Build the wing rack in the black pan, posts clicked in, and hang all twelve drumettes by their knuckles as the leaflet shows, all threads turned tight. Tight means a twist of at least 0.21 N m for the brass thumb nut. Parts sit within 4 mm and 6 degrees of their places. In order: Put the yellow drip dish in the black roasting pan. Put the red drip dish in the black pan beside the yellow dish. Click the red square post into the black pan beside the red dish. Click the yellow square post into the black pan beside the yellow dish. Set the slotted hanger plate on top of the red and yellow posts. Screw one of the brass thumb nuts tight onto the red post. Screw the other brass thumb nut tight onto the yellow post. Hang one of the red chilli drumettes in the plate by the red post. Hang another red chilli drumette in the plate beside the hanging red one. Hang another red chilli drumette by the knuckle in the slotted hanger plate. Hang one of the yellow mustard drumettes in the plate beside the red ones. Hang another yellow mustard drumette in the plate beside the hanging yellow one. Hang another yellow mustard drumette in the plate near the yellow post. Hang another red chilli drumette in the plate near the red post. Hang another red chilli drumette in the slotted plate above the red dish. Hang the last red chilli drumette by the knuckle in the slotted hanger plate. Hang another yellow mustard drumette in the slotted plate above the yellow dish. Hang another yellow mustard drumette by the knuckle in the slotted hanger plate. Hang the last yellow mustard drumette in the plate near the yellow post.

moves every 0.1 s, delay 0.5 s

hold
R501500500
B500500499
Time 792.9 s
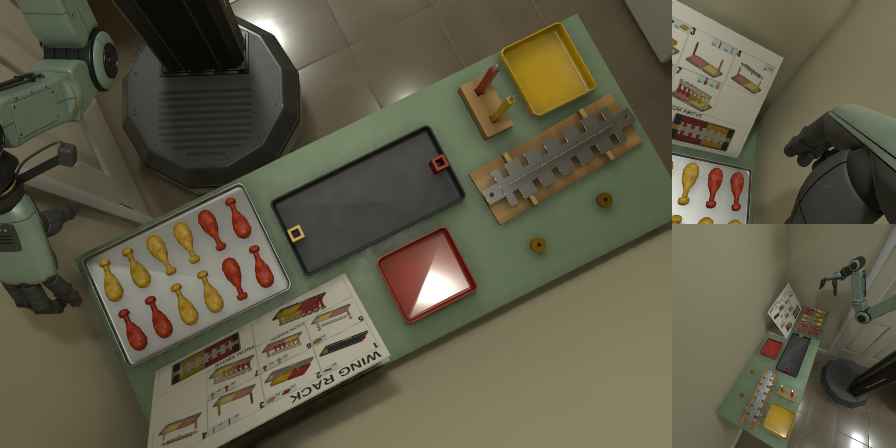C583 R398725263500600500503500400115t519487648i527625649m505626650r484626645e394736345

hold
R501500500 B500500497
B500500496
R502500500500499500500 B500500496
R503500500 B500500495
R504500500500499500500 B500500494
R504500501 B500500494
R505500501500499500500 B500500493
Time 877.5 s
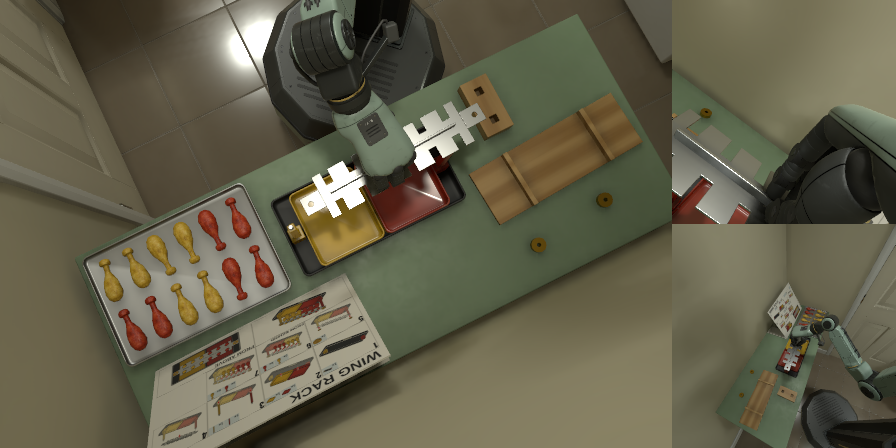C583 R519745305511599494552489415000t520545648i528563650m505562650r484561645e503725410

hold
R504498492500501500500
R509499483
R512499476500502500500
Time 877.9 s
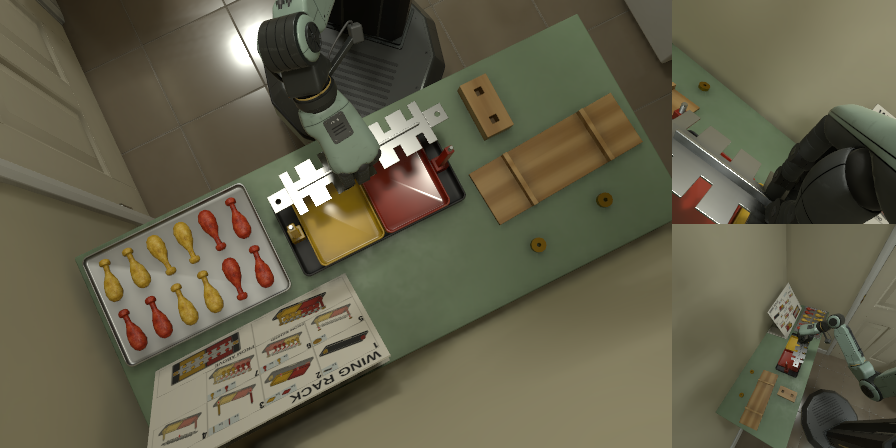C583 R508749307507600494553492415000t520545648i528563650m505562650r484561645e503725411

R513500474
R510501481499501500500
R505502490499501500500
R501500497
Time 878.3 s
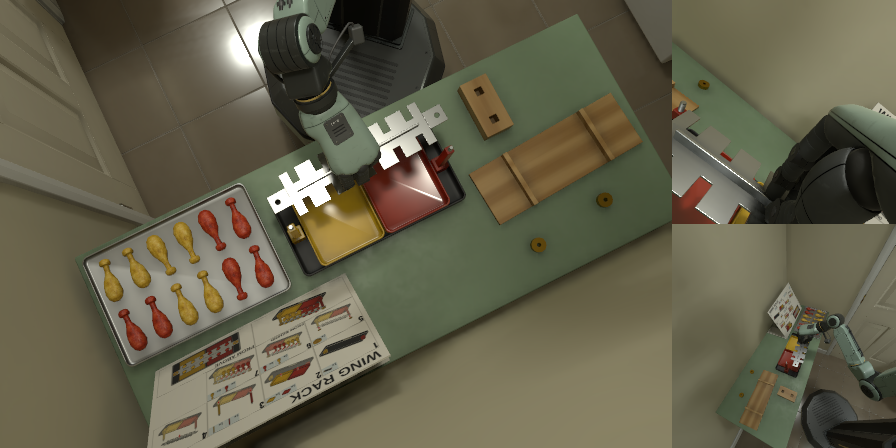C583 R508749305506600494552492415000t520545648i528563650m505562650r484561645e503725410

hold
R500498501
hold
R500499500
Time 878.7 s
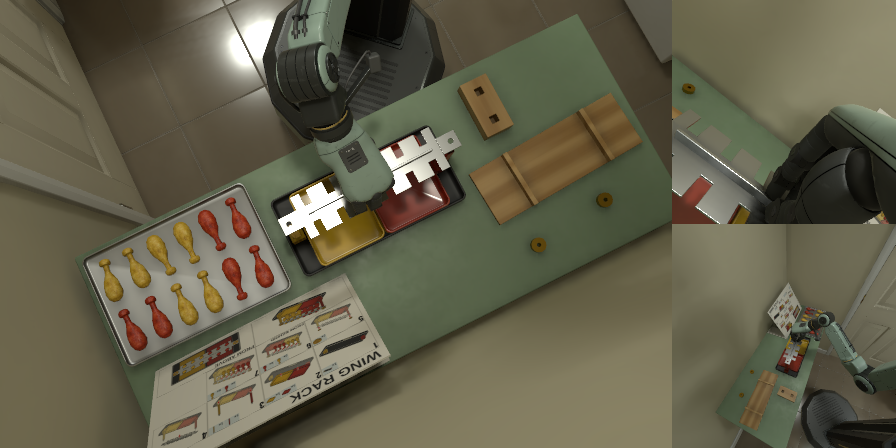C583 R514750295506600495550492414000t520545648i528563650m505562650r484561645e502724402

R500501501
R500502501500501499500
R500503501
R500503501
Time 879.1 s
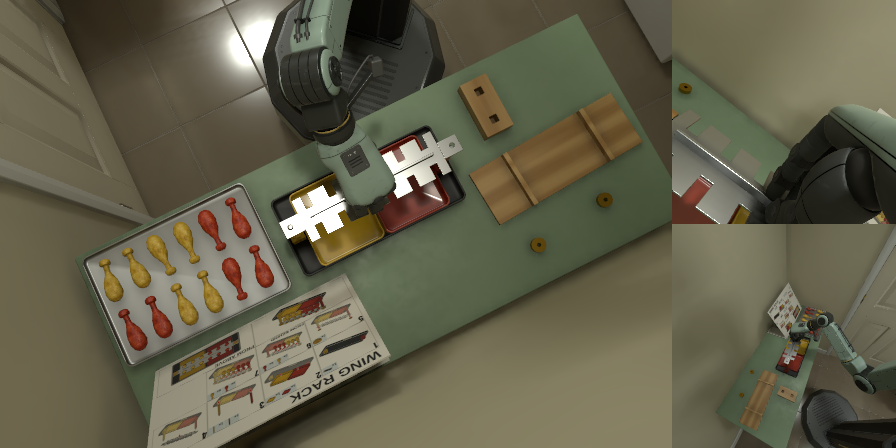C583 R514751294506600494550492414000t520545648i528563650m505562650r484561645e502724402

R500503501
R500502500
R500501500
hold
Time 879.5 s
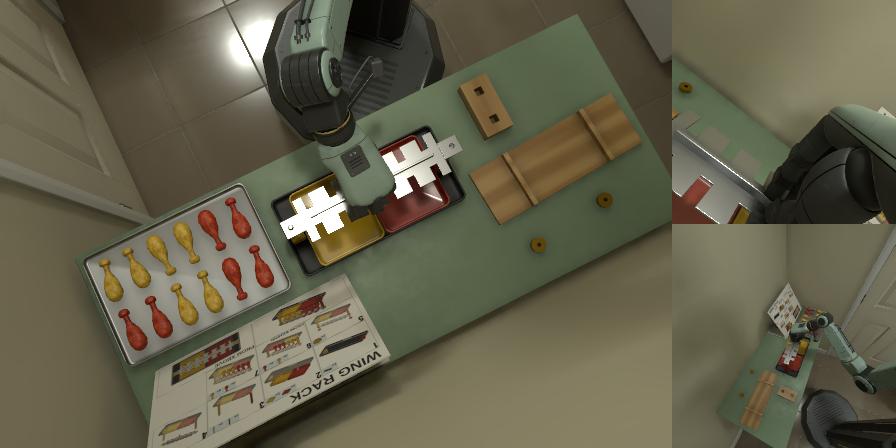C583 R514752294506600494549492413000t520545648i528563650m505562650r484561645e502724403

hold
hold
hold
hold
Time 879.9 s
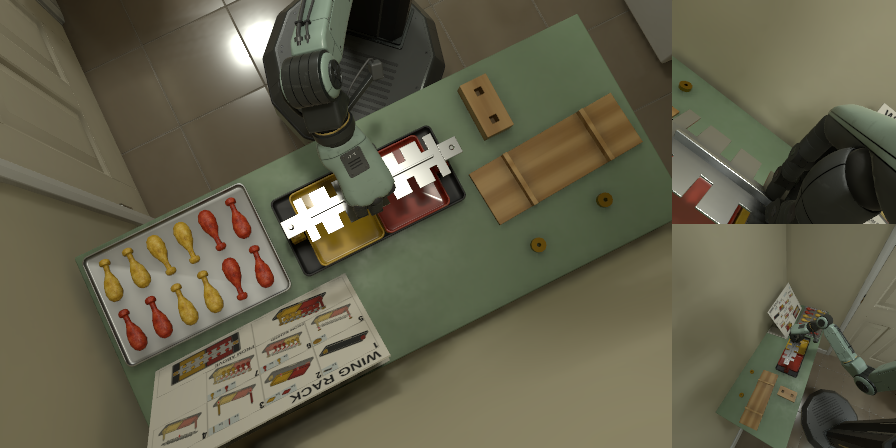C583 R514754294507600494549491413000t520545648i528563650m505562650r484561645e502724403

R500497501
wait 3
R500501500
R500504500
R500504501
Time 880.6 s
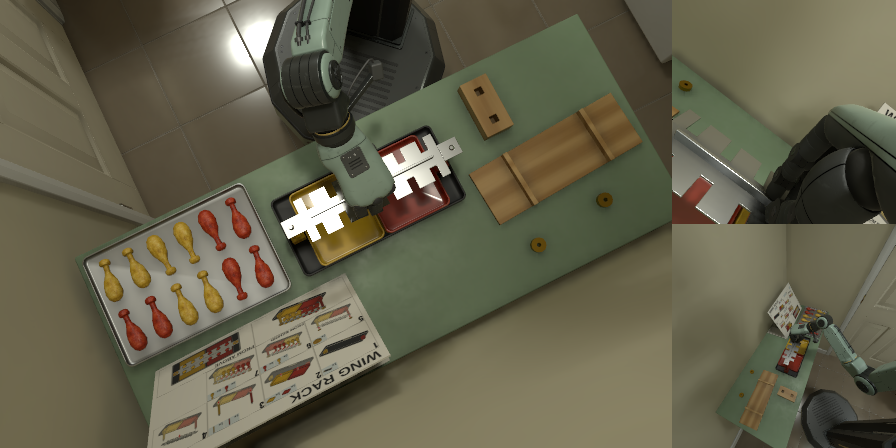C583 R514754294507600494549491413000t520545648i528563650m505562650r484561645e503724403

R500503501
hold
hold
hold
R500501500t500511496i499493497m501497498
